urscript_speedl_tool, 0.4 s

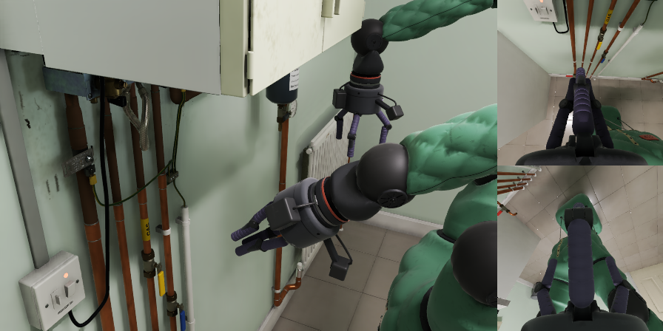R 251 427 977, 0 100 0, 44 0 90, 102. L -2 406 575, -71 63 32, 8 -38 92, 13. Camera 1439, 1 44 90, 100 -1 0

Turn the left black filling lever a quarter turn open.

speedl(in_tool([0.000, 0.000, 0.000, 0.00, 0.00, 0.00]), a=5) # right
rq_move(0) # right
speedl(in_tool([0.127, -0.054, 0.026, 0.06, 0.66, -0.17]), a=5) # left
rq_move(223) # left
